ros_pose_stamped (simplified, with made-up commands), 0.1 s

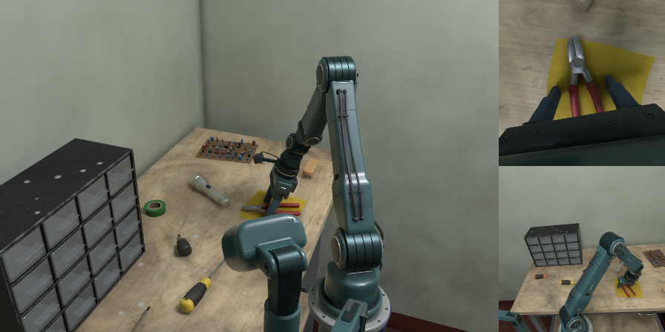R 287 -306 16, 32 12 -94, 36 -93 0, 76. Camera -58 804 804, 30 -82 -49, -94 -35 1
pose: {position: {x: 0.2873, y: -0.3064, z: 0.0164}, orientation: {x: -0.969, y: -0.180, z: -0.169, w: 0.033}}
gripper: {position: 0.0760}

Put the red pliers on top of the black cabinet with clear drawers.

pose: {position: {x: 0.2866, y: -0.3072, z: 0.0173}, orientation: {x: -0.969, y: -0.179, z: -0.169, w: 0.033}}
gripper: {position: 0.0660}
